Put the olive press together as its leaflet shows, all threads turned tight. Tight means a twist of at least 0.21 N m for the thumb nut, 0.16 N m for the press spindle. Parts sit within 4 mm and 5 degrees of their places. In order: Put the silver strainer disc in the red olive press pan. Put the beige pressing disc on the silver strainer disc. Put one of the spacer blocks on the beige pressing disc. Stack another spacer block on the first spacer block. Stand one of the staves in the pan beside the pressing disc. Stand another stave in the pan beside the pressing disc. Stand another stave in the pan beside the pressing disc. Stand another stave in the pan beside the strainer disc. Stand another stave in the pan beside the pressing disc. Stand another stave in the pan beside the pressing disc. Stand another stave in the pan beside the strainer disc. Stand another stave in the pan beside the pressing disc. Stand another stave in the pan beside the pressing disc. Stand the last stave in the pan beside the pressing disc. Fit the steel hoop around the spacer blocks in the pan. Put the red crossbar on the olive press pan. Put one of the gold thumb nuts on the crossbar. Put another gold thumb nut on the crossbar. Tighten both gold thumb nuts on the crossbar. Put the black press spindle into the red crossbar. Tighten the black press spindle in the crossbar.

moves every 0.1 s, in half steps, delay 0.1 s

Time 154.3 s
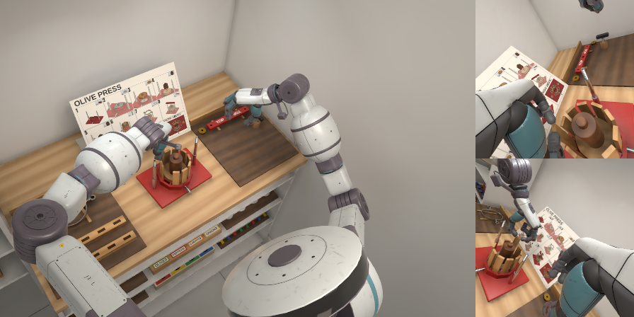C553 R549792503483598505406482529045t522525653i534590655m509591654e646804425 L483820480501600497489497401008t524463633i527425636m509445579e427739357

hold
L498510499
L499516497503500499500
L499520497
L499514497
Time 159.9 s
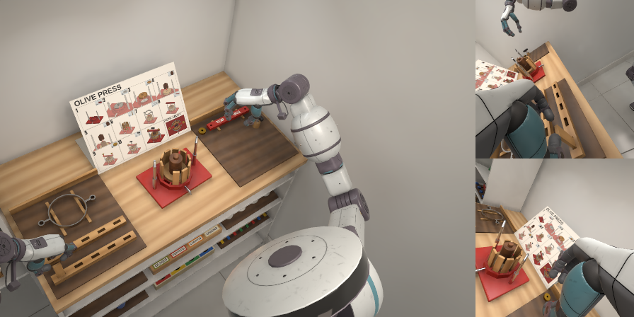C553 R549792503483598505406483529045t522525653i534590655m509591654e646804425 L416828372501600500426501433014t524466633i526418635m509446593e398746250

L501512498
Li500504500
L500502500i500504501
Lt500503500i499500500
Lt500501499i500501499m500500499
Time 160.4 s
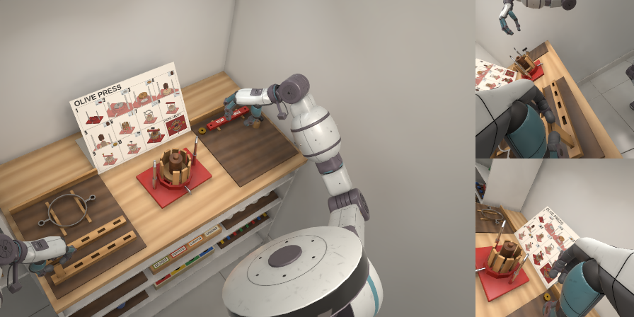C553 R549792503483598505406482529045t522525653i534590655m509591654e646804425 L416830372501600501426501433007t524462633i526424636m509446593e398746250

Lt500498498i500502498m500501496
Lt500494498i501506498
Lt500500501i500499501m500500501
Lt500498500i500501500
Lt500496499i500503499m500499499
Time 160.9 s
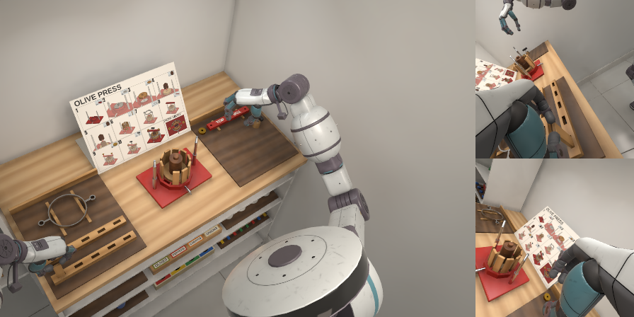C553 R549792503483598505406482529045t522525653i534590655m509591654e646804425 L416830372501600500426501433007t524463633i527424635m509446591e398746250

L500496500t501495498i501505498m500500496
L500478500
L500456500t501494498i501506498m500500496e499480493
L502440501m500500496
L506436505m500500496
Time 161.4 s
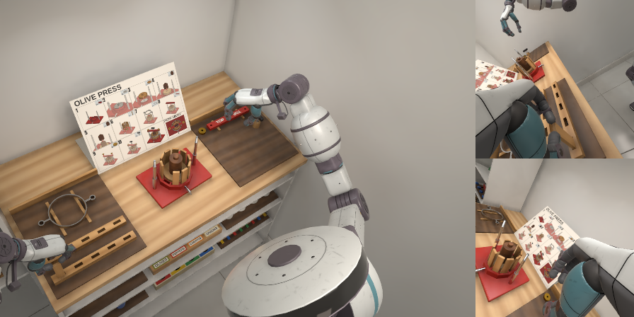C553 R549792503483598505406483529045t522525653i534590655m509591654e646804425 L416824372501600501426501433007t524462633i527424635m509446586e398743249

L518438518m500500496
L535444534
L557456553m500500496e490486549
L573466570e488488567
L582476579500506500500e487492583
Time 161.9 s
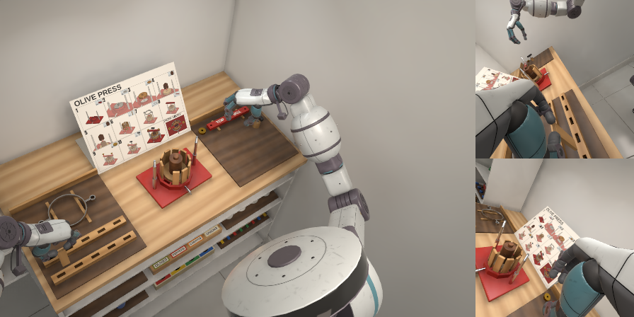C553 R549792503483598505406483529045t522525653i534590655m509591654e646804425 L425810380501600500426501433007t524462633i526425636m509446581e396740257

L585486578500512500500m500498498e489498594
L586488576500522500500e493502603
L587490574501530498500e498504612
L587494577501534498500e504506622
L587500577500536500500e511510627
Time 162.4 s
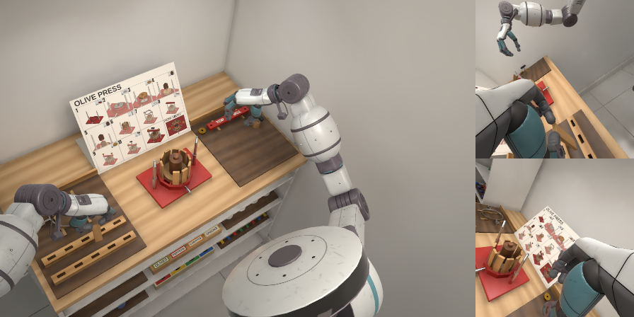C553 R549792503483598505406483529045t522525653i534590655m509591654e646804425 L448806399501600500415501447008t524462633i526425636m509444578e396740285

L582496583500538500500e520510631
L576494587501538498500e529510635
L569494593501538498500e537510637
L564492594500536500500e548508638
L559490599499536502500e558506638
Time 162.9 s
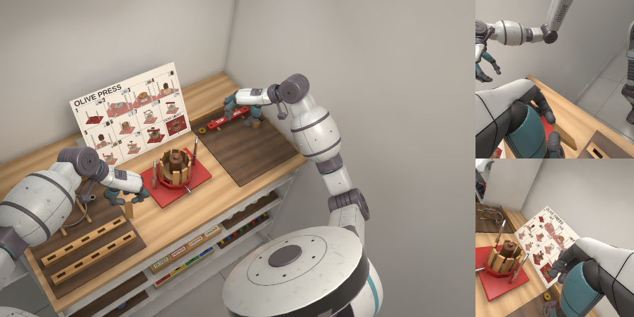C553 R549792503484599505406483529045t522525653i534590655m509591654e646804425 L468805421502600499402502478008t524462633i526425636m509444578e404743320

L556490602499536502500e567502638
L554496601500538500500e577504636
L551498602500538500500e588504632
L550504604502538501500e603504629
L549522598501536503500e613510625
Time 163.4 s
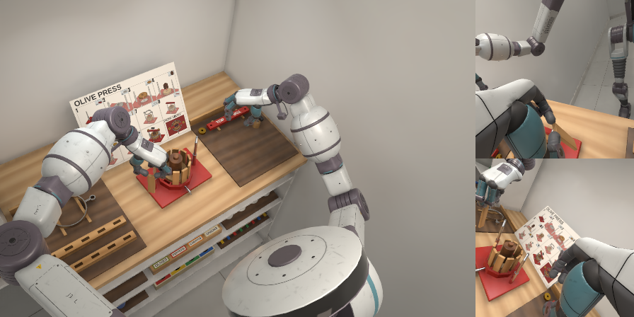C553 R549792503483598505406483529045t522525653i534590655m509591654e646804425 L482803448502600498401502512008t524462633i526425636m509444578e426744355

L541544581501536503500e613518607
L532562564501532503500e605526587
L517568539501524503500e578530559
L506560520501516503500e550526535
L497538505501508503500
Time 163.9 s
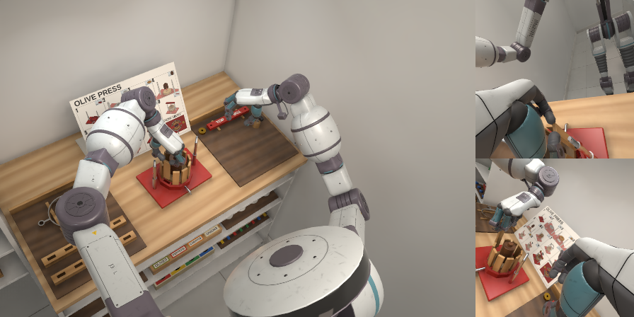C553 R550793503483598505406483529045t522525653i534590655m509591654e646804425 L491816465502600497408503539008t524462633i526425636m509444578e450751375

L498514499
hold
hold
hold
hold
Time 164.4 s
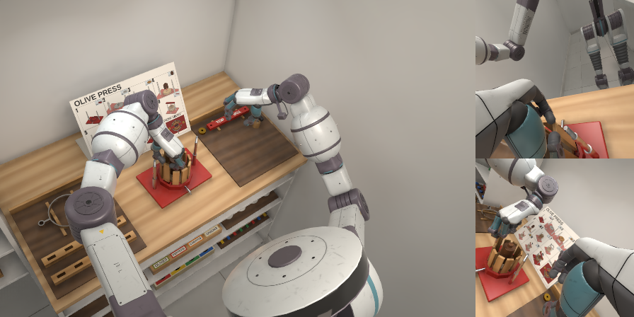C553 R549792503483598505406482529045t522525653i534590655m509591654e646804425 L491820465501600497409502541008t524462633i526425636m509444578e451751375

L499508502
L501516503
L502518501
L502514501
L500508500
